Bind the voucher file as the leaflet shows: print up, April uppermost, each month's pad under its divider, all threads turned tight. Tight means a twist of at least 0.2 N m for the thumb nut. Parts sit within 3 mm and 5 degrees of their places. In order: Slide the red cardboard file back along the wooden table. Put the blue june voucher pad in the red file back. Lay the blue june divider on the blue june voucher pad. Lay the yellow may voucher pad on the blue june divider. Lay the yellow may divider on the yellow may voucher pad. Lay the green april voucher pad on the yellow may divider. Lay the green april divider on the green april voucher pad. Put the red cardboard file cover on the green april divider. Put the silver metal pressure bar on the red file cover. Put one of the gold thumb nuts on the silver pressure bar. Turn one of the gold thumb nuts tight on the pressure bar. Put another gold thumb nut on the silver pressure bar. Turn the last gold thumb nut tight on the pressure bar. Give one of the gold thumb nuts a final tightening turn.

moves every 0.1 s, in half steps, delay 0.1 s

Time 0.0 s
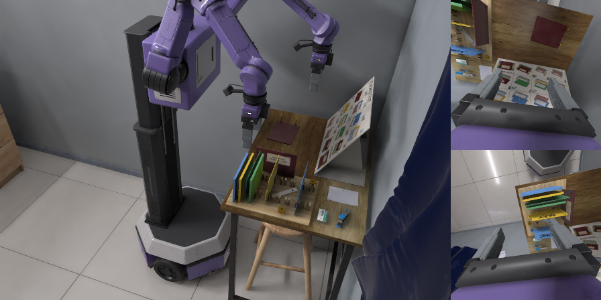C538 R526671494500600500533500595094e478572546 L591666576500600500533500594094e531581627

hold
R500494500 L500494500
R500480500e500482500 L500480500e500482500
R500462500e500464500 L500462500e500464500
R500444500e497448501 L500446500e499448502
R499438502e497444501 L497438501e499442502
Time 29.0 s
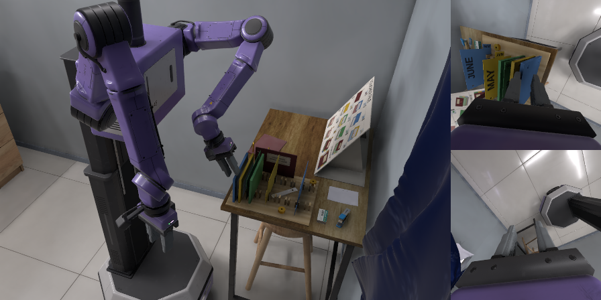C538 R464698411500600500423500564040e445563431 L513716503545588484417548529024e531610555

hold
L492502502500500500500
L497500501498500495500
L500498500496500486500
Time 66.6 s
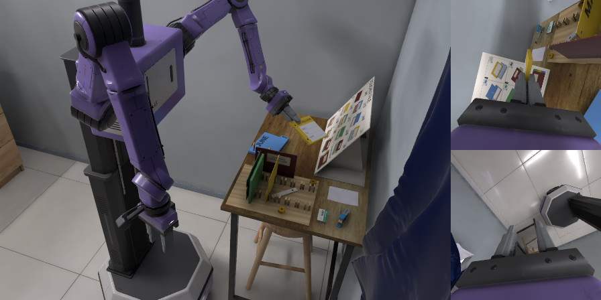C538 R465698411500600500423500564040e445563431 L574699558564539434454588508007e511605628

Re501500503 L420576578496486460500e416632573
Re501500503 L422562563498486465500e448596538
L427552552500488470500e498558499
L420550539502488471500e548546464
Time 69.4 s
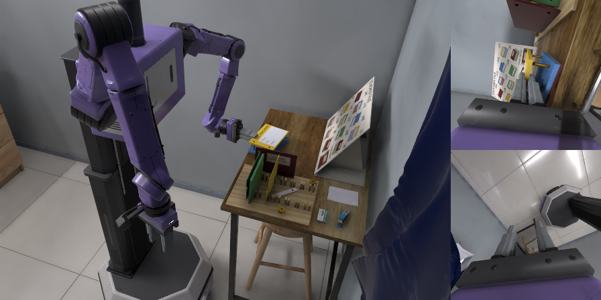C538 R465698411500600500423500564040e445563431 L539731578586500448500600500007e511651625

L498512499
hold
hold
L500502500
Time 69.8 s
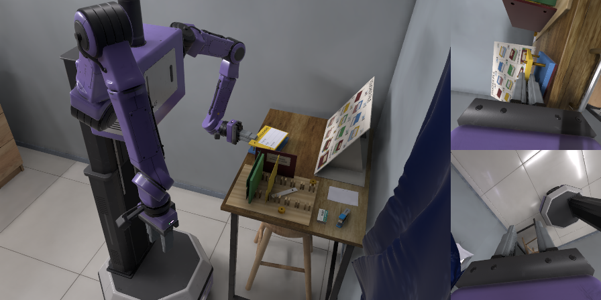C538 R465698411500600500423500564040e445563431 L539733578586500449500600500007e512653623

hold
hold
L498500499500500500529
hold
hold
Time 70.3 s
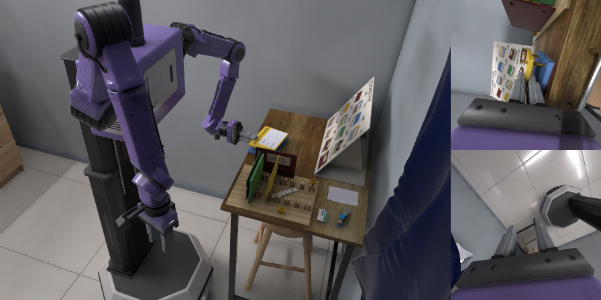C538 R465698411500600500423500564040e445563431 L539734578586500449500600500025e512654623

hold
L500500500
L500500500502500505500
L503500499507500513500
L505500498515500526500
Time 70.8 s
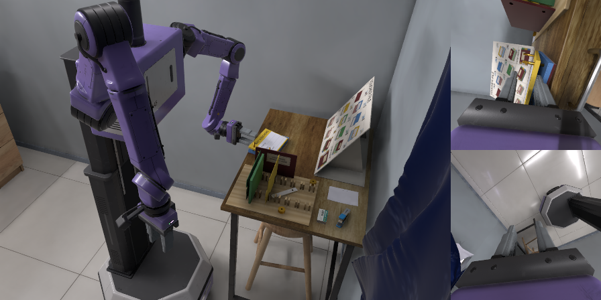C538 R465698411500600500423500564040e445563431 L539734578586502449498600501036e512653623

L508500498526500541500
L509502496534500554500
L508504498537500563500e483382550
L503508495539500568500
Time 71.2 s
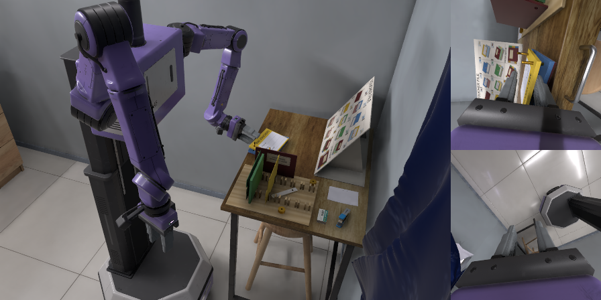C538 R465698411500600500423500564040e446563431 L540734578583523450481597513036e513642627

L499512493539500572500
L497512494539500572500
L496510500539500568500
L495510504536498560500
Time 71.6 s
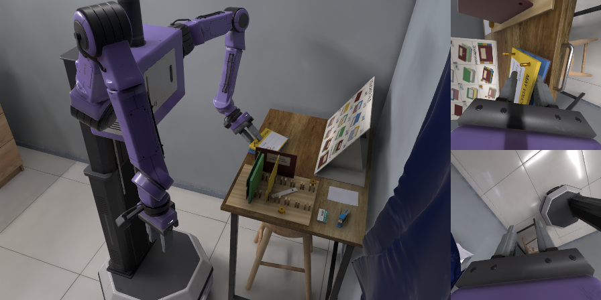C538 R464697411500600500423500564040e445563431 L541736577567562459447578532036e515623629

L496508507530498545500
L494504506520500531500
L494502508511500517500
L488500510
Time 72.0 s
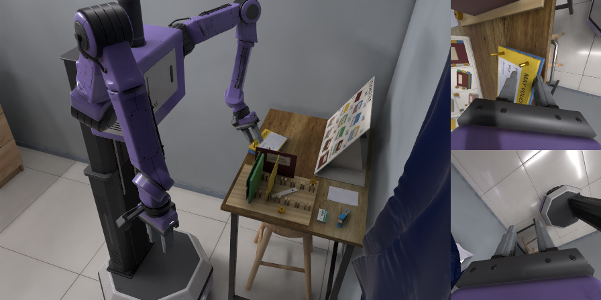C538 R465698410500600500423500564040e445563431 L540737577546585472427553543036e524610614

L482500513
L475494514
L471478516
L474464515
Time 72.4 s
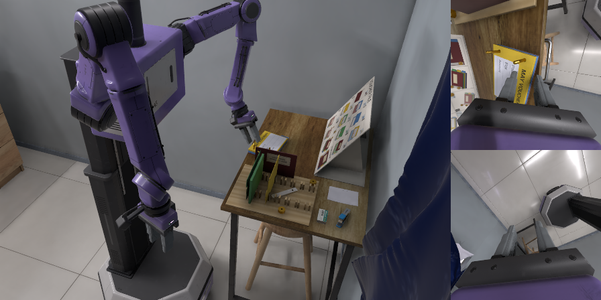C538 R465698411500600500423500564040e445563431 L537737580543587474425550544036e524608614

L483458511
L490464506
L496476503
hold
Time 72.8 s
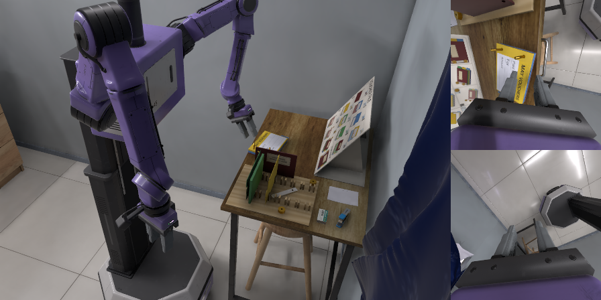C538 R464698411500600500423500564040e445563431 L534730581543587474425550544036e521602615

hold
hold
hold
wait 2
L512494495498490499488
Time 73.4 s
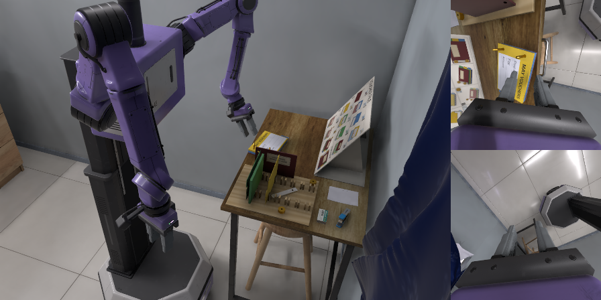C538 R464698411500600500423500564040e445563431 L534730581543587474425550544036e520601614

L525488491494480499500
L542478484488464496500
L560470477482448495500
L571462472478434495500
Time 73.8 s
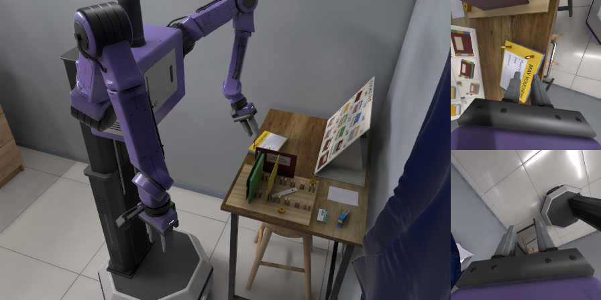C538 R465698411500600500423500564040e445563431 L538727580547585477421552533024e520600614

L580458468474426493500
L581456466470422493500
L576456463467420494500
L570458462464418495500
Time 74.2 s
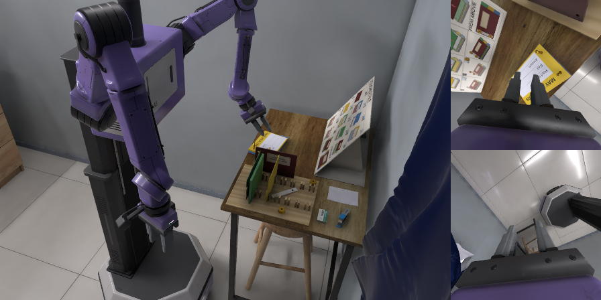C538 R465698411500600500423500564040e445563431 L551721575557581486418556491024e520599614

L564460461464418495500
L556464459463420496500
L548466457461420497500
L541470456460420499500
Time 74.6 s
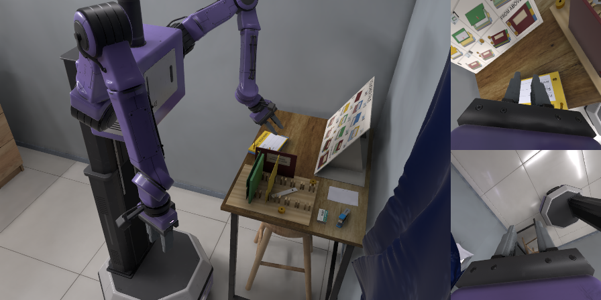C538 R464698411500600500423500564040e445563431 L561715568563578497434552445024e521600613

L535474455459420501500
L528478451461422502500
L520482449460422504500
L513484446460422506500
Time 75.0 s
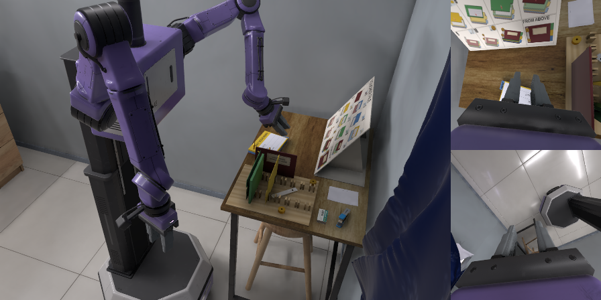C538 R464697411500600500423500564040e445563431 L567711561561578508467535412024e523604612

L507488445460422508500
L499490443460422511500
L493492440459422512500
L486494436460422515500
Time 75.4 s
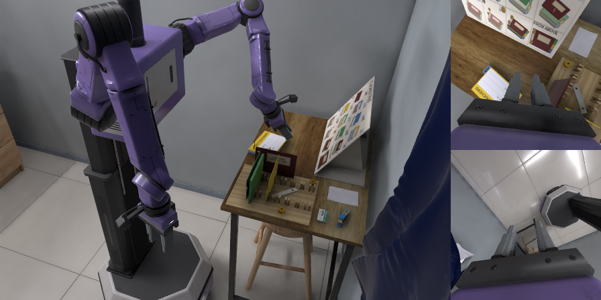C538 R465698411500600500423500564040e445563431 L568709552553584515508513401024e527608607

L481494433461422518500
L475496428464422522500
L470496425465422524500
L464496422467424528500
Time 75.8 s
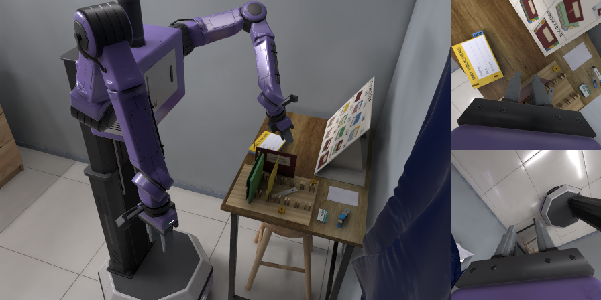C538 R465698411500600500423500564040e445563431 L565708543539591516544497410024e530612603

L462494419468424531500
L457492418469428533500
L456492420472432535500
L461496429476442533500
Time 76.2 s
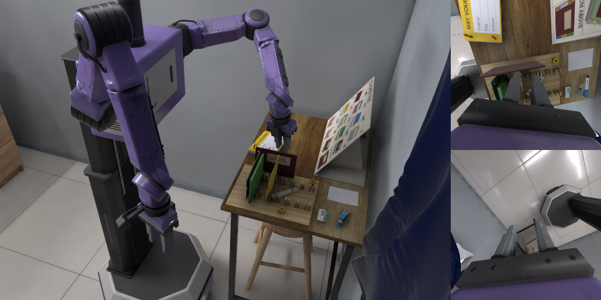C538 R465698411500600500423500564040e445563431 L558707528515598510581494442024e532617597

L466504441481452526500
L476516460486468518500
L485526476492482511500
L494524490495492504500
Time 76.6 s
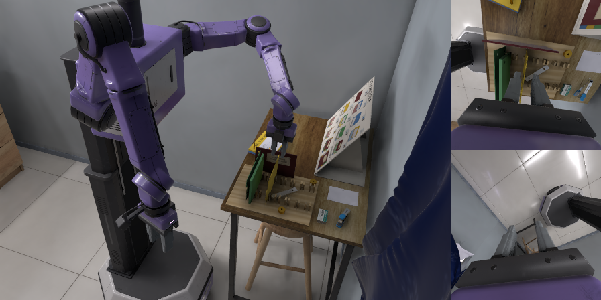C538 R465698411500600500423500564040e445563431 L553708519499600502594502465024e534622594

hold
hold
hold
hold
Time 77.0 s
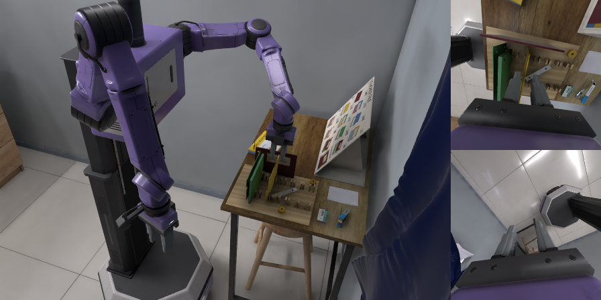C538 R465698411500600500423500564040e445563431 L553711519498600501594502467024e534624593

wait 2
L499512502
L496524503
L496538503
L499542502
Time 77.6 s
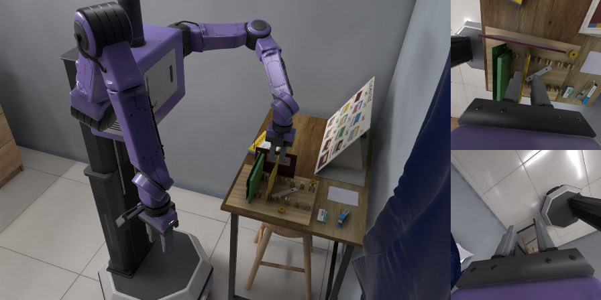C538 R464698411500600500423500564040e445563431 L552713519498600501594502467024e534625593

L500538500
L500530500498500499500
hold
L499510502
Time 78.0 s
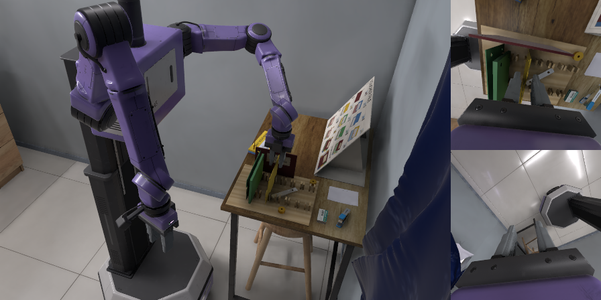C538 R465698411500600500423500564040e445563431 L552718519498600501594502467024e534628592

hold
hold
L500500500
hold
L500500500500500500476
